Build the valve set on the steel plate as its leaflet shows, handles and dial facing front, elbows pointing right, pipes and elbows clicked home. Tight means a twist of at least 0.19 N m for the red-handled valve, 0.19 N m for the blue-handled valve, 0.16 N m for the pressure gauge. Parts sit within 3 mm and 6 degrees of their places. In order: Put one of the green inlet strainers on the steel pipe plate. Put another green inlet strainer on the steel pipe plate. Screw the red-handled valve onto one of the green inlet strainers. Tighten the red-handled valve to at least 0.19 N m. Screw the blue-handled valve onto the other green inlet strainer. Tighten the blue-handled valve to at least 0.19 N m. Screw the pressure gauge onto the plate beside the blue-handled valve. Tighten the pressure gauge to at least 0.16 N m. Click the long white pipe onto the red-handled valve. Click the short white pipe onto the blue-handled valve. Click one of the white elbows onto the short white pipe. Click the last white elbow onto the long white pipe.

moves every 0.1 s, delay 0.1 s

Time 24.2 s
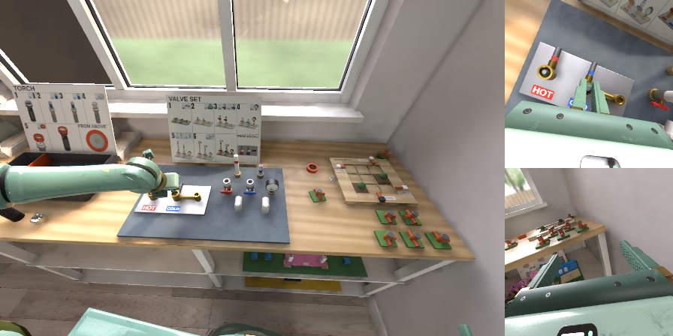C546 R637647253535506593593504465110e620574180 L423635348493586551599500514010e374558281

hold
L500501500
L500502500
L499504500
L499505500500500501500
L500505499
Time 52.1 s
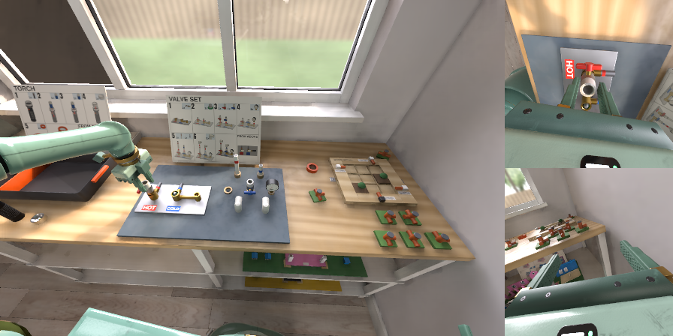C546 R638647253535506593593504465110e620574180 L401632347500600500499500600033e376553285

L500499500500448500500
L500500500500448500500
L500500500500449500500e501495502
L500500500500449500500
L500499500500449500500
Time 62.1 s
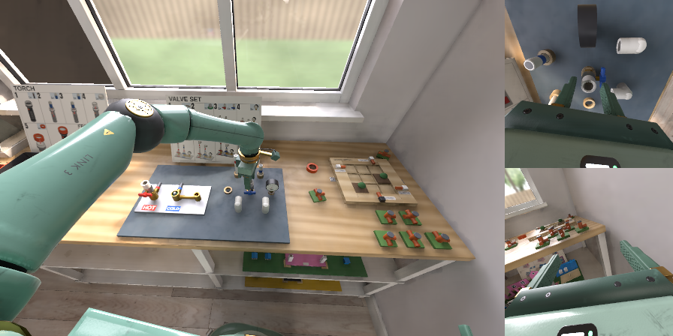C546 R637647253535506593593504465110e620574180 L493639358500600500473500404044e445551315

hold
hold
hold
L499499500500500500470
hold
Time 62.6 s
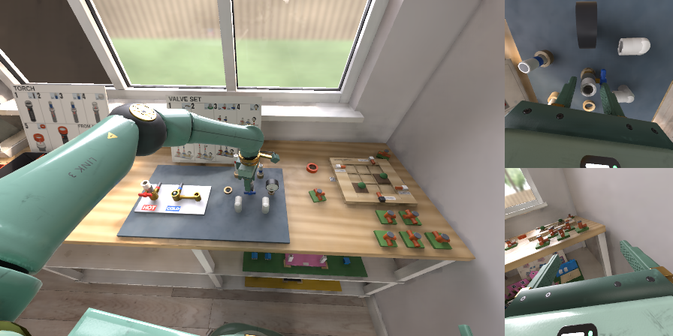C546 R637647253535506593593504465110e620574180 L493640358500600500473500404039e445551315

hold
hold
hold
hold
L500492500
L497484499
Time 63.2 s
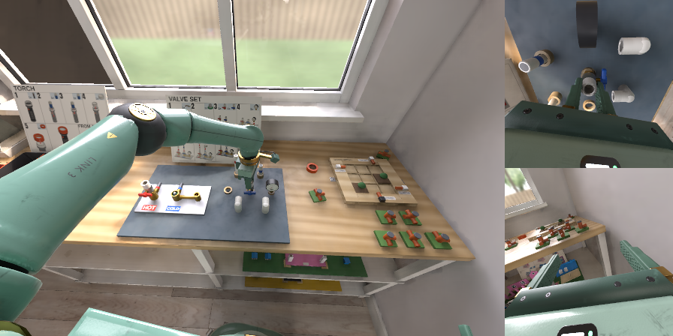C546 R637647253535506593593504465110e620574180 L493639357500600500473500404024e445550315

L485480498
L471480496
L460482495
L454485494e458479496
L451488494500501500500
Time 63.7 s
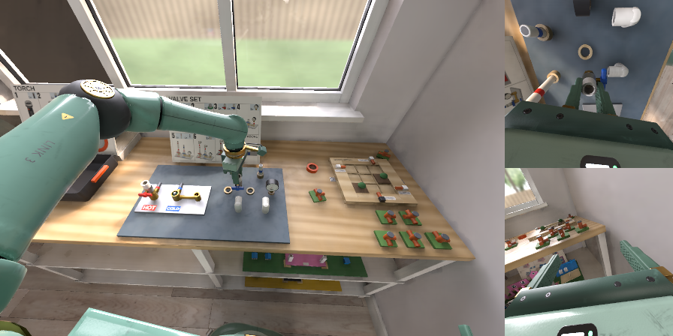C546 R638647253535506593593504465110e620574180 L477630355500600501473501404024e428540315

L451489493
L451489493
L451489493e456496485
L450490493e455502482
L450490494499501501500e459500480
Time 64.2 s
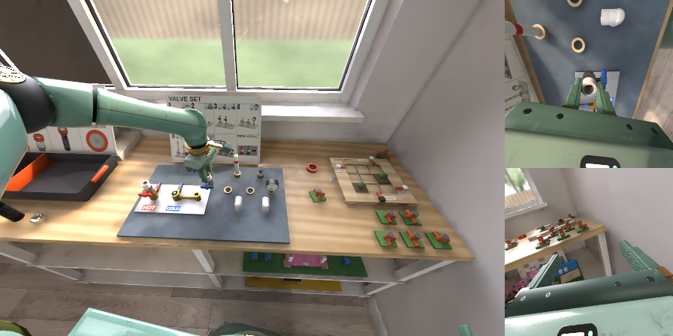C546 R637647253535506593593504465110e620574180 L453625351500600501472501404024e408535309

L450492493e461503478
L451494493e462507476
L456499494
L463504495
L475509497
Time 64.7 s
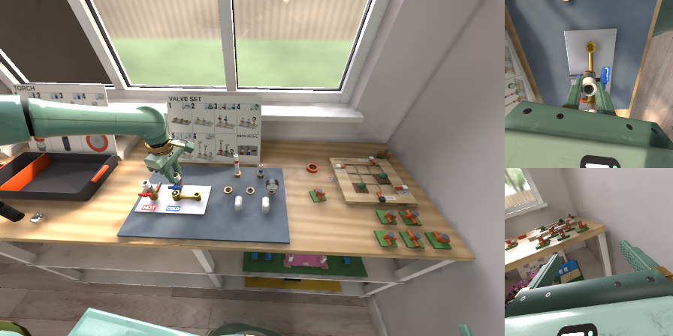C546 R638647253535506593593504465110e620574180 L428622348500600500472500404024e388538297

L487512498500500500500
L495508499
hold
hold
hold
L500502500
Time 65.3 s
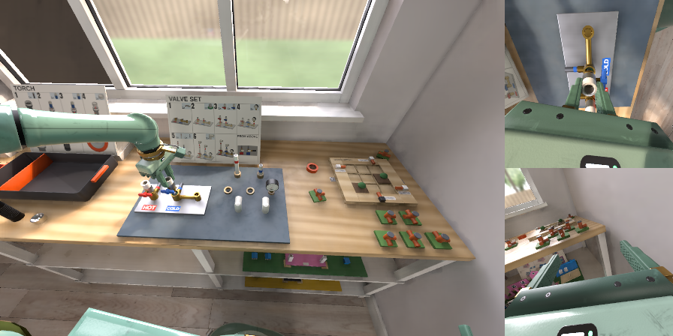C546 R637647253535506593593504465110e620574180 L423626347500600500472500404024e384540294

L500504499
L500505499
L500505499
L500504500
L500504500
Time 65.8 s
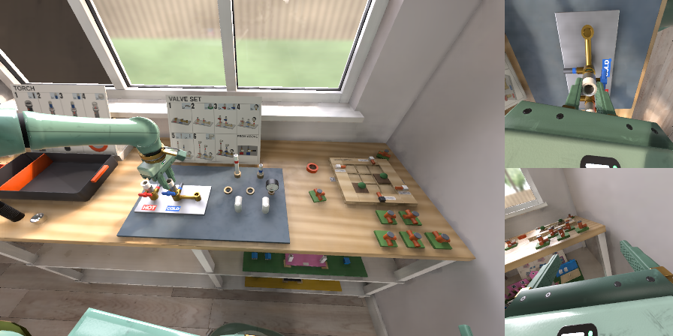C546 R638647253535506593593504465110e620574180 L423629347500600500471500404024e385542295

L500505500
L500505499
L500502500
hold
hold
L500502500500523500500
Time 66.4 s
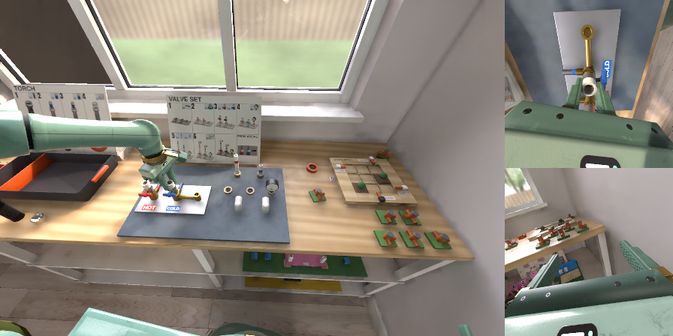C546 R637647253535506593593504465110e620574181 L423631347500600500472500404024e385543295

L500501500501545500500
L500501500501552500500
L500501500500553500500
L500501500500554500500e499504499
L500501500500553500500
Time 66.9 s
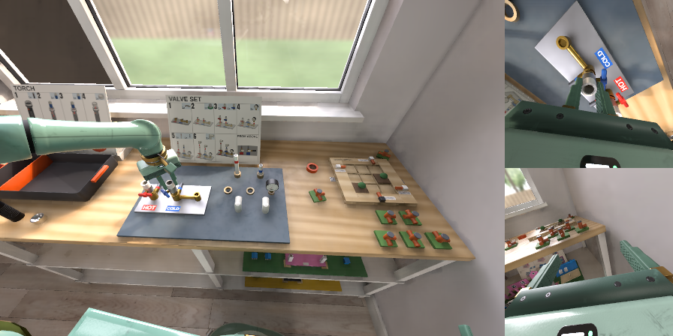C546 R637647253535506593593504465110e620574180 L423631347500600500410500456024e384546294

L500501500500553500500
L500501499500553499500
L500501499500553499500
L500501499500553499500e499503499
L499501499500552499500
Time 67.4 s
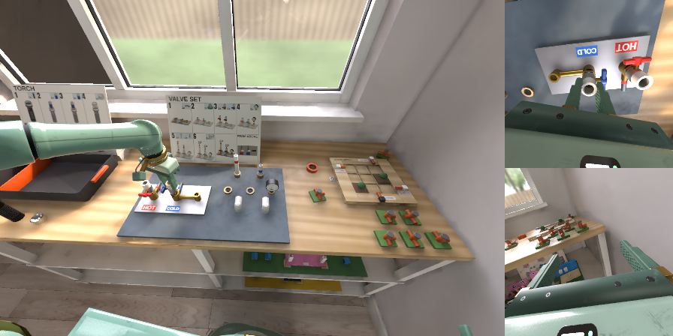C546 R637647253535506593593504465110e620574180 L423631347500600500410500545024e383548294

L499501499500552499500
L499501499500552500500
L499501499500553500500
L499501499500553500500
L499501499500551500500e499502499
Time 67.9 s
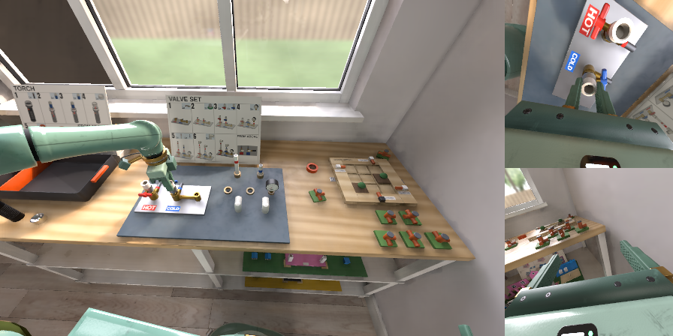C546 R637647253535506593593504465110e620574180 L423631347500600500499500600024e383551292

L499501500500538500500
L499501500500524500500
L499501500500519500500
L499501500500518500500
L499501500500517500500
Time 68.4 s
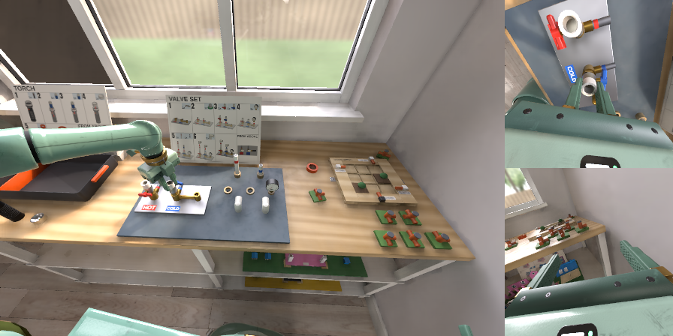C546 R637647253535506593593504465110e620574180 L423631347500600500555500584024e382552292

L499501500500519500500
L499501500500532500500
L499501500500546500500
L499501500500552500500e499503498
L499501500500552500500
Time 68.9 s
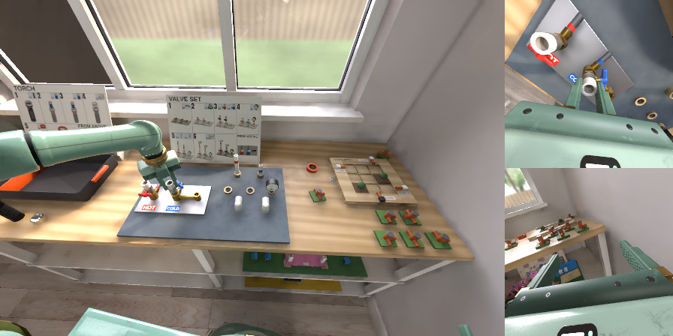C546 R637647253535506593593504465110e620574180 L423631347500600500593500536024e382554292

L499501500500552500500
L499501500500553500500
L499501500500553500500e499502499
L499501500500549500500
L499501500500530500500
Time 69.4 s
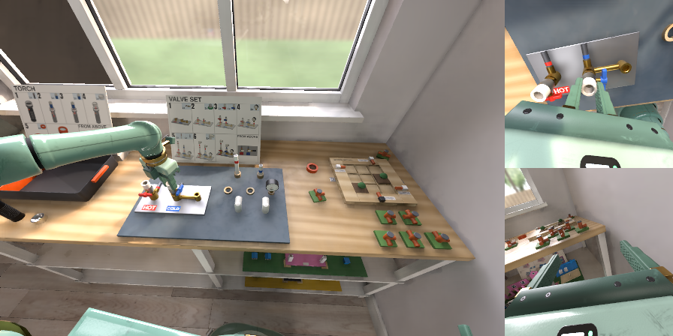C546 R637647253535506593593504465110e620574180 L423631347500600500586500449024e382555291

hold
L499501500500502500500
hold
hold
L500499500500500500500
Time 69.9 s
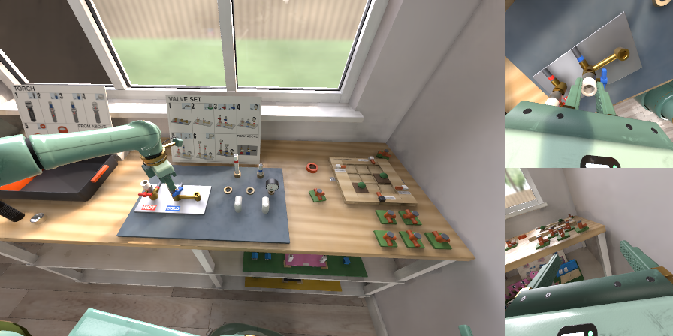C546 R637647253535506593593504465110e620574180 L423631347500600500569500427024e382556291

hold
hold
hold
L500500500500500500510
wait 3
L500500500500498500500
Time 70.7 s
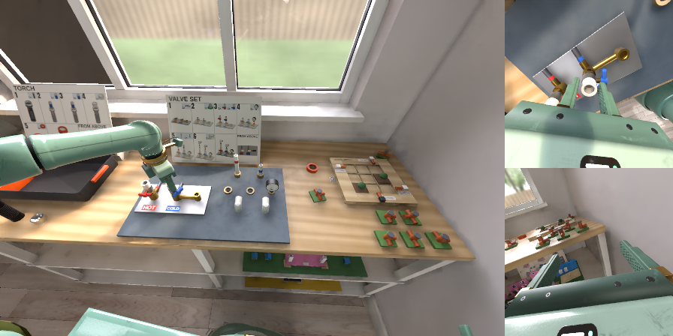C546 R637647253535506593593504465110e620574180 L423631347500600500569500427034e382556291

L500500500500481500500
L500501500500461500500
L500500500500451500500
L500500500500449500500
L500500499500449500500e501494502
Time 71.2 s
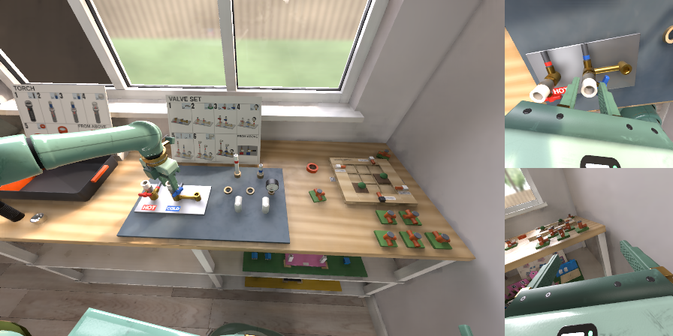C546 R637647253535506593593504465110e620574180 L423631347500600500595500468034e382555291

L500499500500448500500
L500499500500448500500
L500500499500449500500
L500500499500449500500
L500499500500448500500
